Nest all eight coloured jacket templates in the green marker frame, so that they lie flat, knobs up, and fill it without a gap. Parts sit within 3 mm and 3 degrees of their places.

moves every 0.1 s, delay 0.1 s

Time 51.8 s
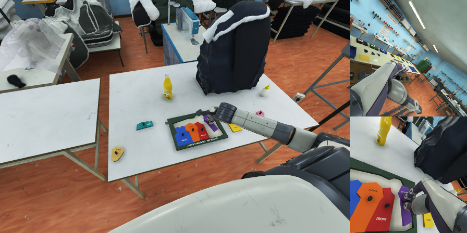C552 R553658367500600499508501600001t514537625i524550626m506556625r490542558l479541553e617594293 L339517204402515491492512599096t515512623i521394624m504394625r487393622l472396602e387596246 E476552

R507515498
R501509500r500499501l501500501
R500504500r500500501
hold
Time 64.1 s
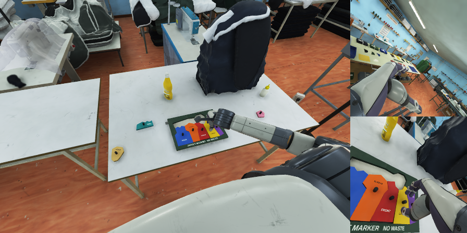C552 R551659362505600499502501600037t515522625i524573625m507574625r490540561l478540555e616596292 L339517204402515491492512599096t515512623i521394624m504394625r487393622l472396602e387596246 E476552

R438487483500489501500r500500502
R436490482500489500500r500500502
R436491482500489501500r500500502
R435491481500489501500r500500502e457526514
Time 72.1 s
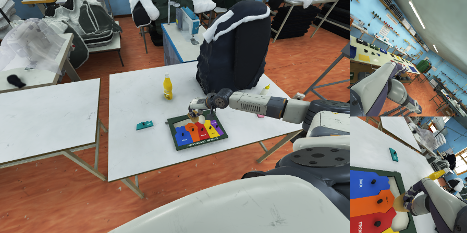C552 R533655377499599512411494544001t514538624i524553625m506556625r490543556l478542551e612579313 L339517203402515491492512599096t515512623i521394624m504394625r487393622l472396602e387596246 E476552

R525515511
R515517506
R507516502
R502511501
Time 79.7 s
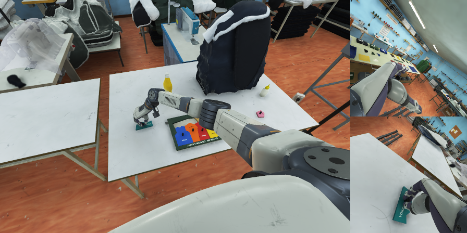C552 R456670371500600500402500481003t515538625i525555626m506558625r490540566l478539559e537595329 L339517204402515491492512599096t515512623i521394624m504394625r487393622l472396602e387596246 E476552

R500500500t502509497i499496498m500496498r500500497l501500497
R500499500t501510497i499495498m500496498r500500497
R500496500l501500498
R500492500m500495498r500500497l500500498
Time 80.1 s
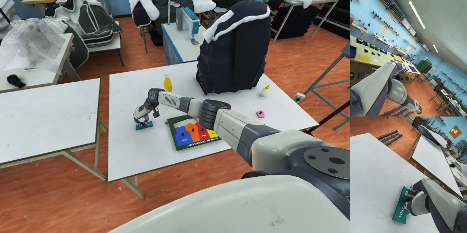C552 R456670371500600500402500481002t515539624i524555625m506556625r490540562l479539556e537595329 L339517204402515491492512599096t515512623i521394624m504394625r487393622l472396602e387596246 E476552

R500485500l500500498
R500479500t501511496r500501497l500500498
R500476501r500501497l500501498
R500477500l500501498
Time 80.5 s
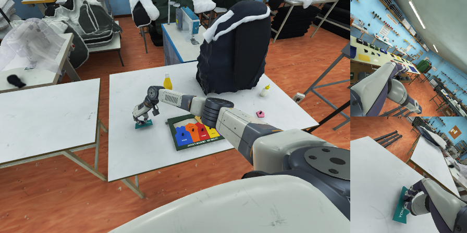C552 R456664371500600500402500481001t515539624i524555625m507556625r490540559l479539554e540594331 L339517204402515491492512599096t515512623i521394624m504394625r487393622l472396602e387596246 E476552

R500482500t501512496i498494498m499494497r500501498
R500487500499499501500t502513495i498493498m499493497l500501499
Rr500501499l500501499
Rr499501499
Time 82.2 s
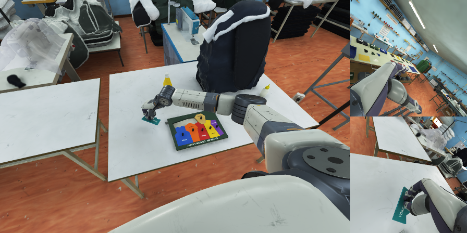C552 R470655372498600496416500554001t515539624i524555625m506556625r490543556l478542551e566592332 L339517203402515491492512599096t515512623i521394624m504394625r487393622l472396602e387596246 E476552

R523498502499543502500t501512496
R523499501499542502500
R525499501499542501500
R528499501499542501500
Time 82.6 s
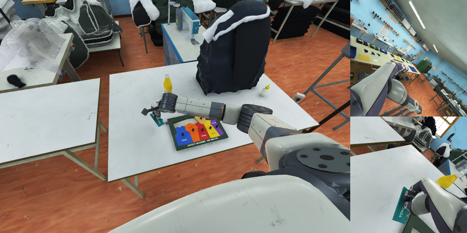C552 R479654372493600497458500591001t515539624i524555625m506555625r490543556l478542551e572598326 L339517203402515491492512599096t515512623i521394624m504394625r487393622l472396602e387596246 E476552

R532499501499542502500e501512490
R534501500499542502500e500511491
R534502500500542502500e496512491
R532503500500542502500e491513490
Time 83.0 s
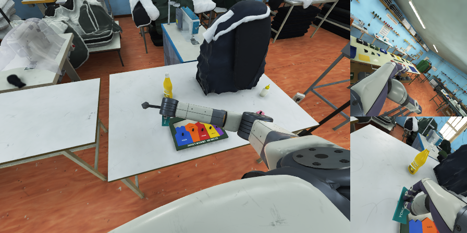C552 R491654373489599501514500599001t515539624i524555625m506555625r490543556l478542551e573603322 L339517203402515491492512599096t515512623i521394624m504394625r487393622l472396602e387596246 E476552

R530504500500542501500e488513491
R528505500500543501500e484513492
R526505500500542501500e481512493
R524506499500541501500e481511493
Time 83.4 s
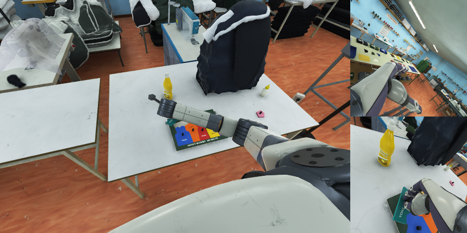C552 R503655373488599509565501576001t515539624i524555625m506555625r490543556l478542551e570609318 L339517204402515491492512599096t515512623i521394624m504394625r487393622l472396602e387596246 E476552

R520506499501537501500e480509494
R516508499501531500500e481508495
R512510500501521500500e487506496
R510514500500513500500e494505496
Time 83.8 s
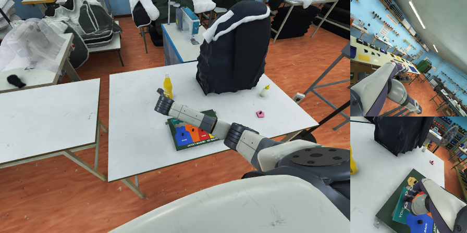C552 R511658373493599515593501538001t515539624i524555625m506555625r490543556l478542551e563613315 L339517204402515491492512599096t515512623i521394624m504394625r487393622l472396602e387596246 E476552

R507514500
R503513500
R501508500
hold
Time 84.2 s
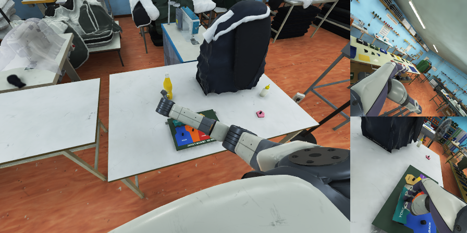C552 R513663373494599515595501530001t515539624i524555625m506555625r490543556l478542551e562614314 L339517204402515491492512599096t515512623i521394624m504394625r487393622l472396602e387596246 E476552

R500500500
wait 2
R500501500500499499500
R500502500501497499500
R500505500
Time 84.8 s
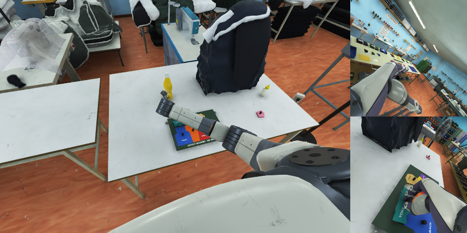C552 R513663373494599515595501531001t515539624i524555625m506555625r490543556l478542551e562614314 L339517203402515491492512599096t515512623i521394624m504394625r487393622l472396602e387596246 E476552

R500506500
R500506500
R499504500
R500502499
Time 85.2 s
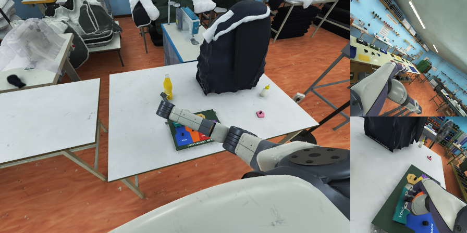C552 R513665374494599516594500533001t515539624i524555625m506555625r490543556l478542551e562615313 L339517203402515491492512599096t515512623i521394624m504394625r487393622l472396602e387596246 E476552

R500501498
R501500497
R501500497
R501501499497500499500
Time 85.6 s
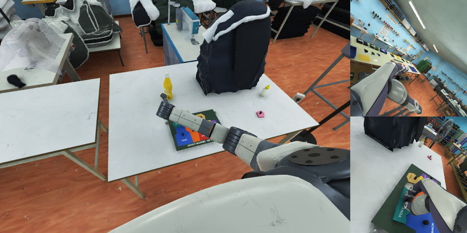C552 R513666373494599516594500533001t515539624i524555625m506555625r490543556l478542551e562615313 L339517203402515491492512599096t515512623i521394624m504394625r487393622l472396602e387596246 E476552

R500503500494500498500
R499503501493500497500t499512496
R499503501493500497500
R499503501493500497500
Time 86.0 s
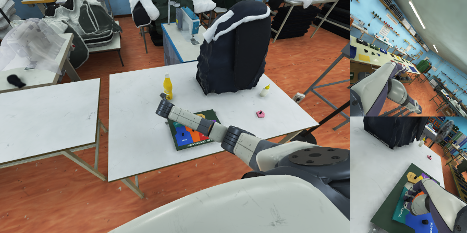C552 R513667373496599511594500533001t515539624i524555625m506555625r490543556l478542551e560615314 L339517203402515491492512599096t515512623i521394624m504394625r487393622l472396602e387596246 E476552

R499503501493500497500
R499502501
R499502500
hold
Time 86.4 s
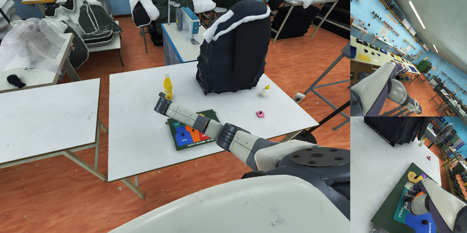C552 R513668373500600503594499533001t515539624i524555625m506555625r490543556l478542551e556613315 L339517203402515491492512599096t515512623i521394624m504394625r487393622l472396602e387596246 E476552

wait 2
Rt500509497i499495498m500496498
R500500499t500503499i500498499m500499499
R500499499t500499500i500501500m500501500
R500498500t500497500i500503500m500503500
R500493500t500495500i500505500m500505500
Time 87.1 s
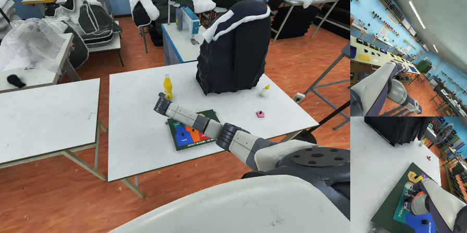C552 R513668373500600502594499533003t515538624i524556626m506556625r490543556l478542551e556613315 L339517204402515491492512599096t515512623i521394624m504394625r487393622l472396602e387596246 E476552

R501487500t500483500i500517500m500517500r500498504l501498503
R504479501t500485500i500518499m500516500l500499503
R508474503i499511499m500510500r500498507l501498506e517483516
R522474504t500497500i499502500r500500504l500499503e534468527
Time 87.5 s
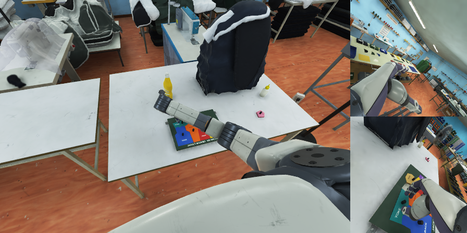C552 R514662373500600503594499533034t515523624i524573625m506572625r490541559l478541553e557613316 L339517204402515491492512599096t515512623i521394624m504394625r487393622l472396602e387596246 E476552

R542480507499501500500r500500502l500500502e548469520
R559486508499502500500r500500502l500500502e553478505
R566489510499502500500i500499500e553484495
R567490510499502500500r500500502e551483491
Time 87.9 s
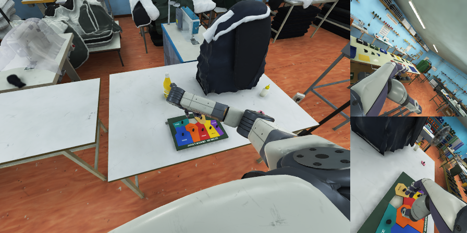C552 R531654376500600502595499532036t515522624i523573626m506573625r490541563l478540557e573602323 L339517204402515491492512599096t515512623i521394624m504394625r487393622l472396602e387596246 E476552

R568491511499502500500r500500502l501500501e549482489
R566492510500502500500l501500501e546480488
R566494510500502500500e543479487
R566495510500502500500r500499501e539478486
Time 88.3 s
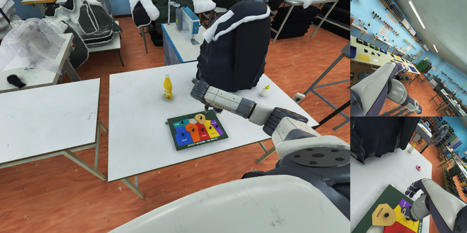C552 R557651380500600502596499529035t515522624i523572625m506573625r490541565l479540559e593595319 L339517204402515491493512599096t515512623i521394624m504394625r487393622l472396602e387596246 E476552

R568497511499502500500l500499501e536477485
R567500510499502500500e531477486
R567501511500502500500e527479486
R567503510e523484486
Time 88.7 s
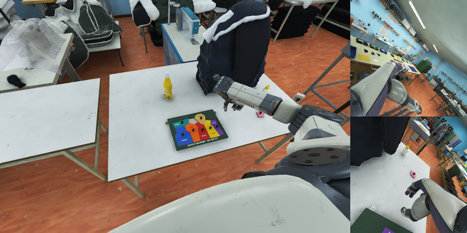C552 R584650385500600500596500527035t515522624i523572625m506573625r490540566l478539560e608586313 L339517203402515491492512599096t515512623i521394624m504394625r487393622l472396602e387596246 E476552

R566505510500502500500e518487488
R567507510
R567508511500502500500
R565509510500502500500
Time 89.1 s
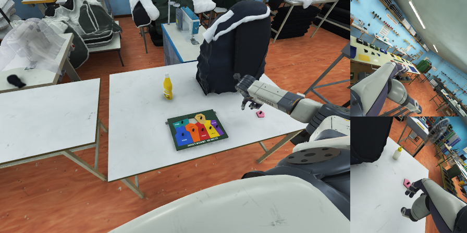C552 R611652389499600500597500525035t515522624i523572625m506573625r490540566l478539560e615580309 L339517203402515491492512599096t515512623i521394624m504394625r487393622l472396602e387596246 E476552

R564509510
R559510509500502499500
R548512507
R533514505
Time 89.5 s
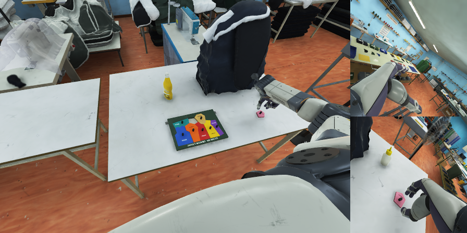C552 R635656393499600500598501522035t515522624i523572625m506573625r490540566l478539560e616579308 L339517203402515491492512599096t515512623i521394624m504394625r487393622l472396602e387596246 E476552

R518514503
R506510502
R500506500
hold
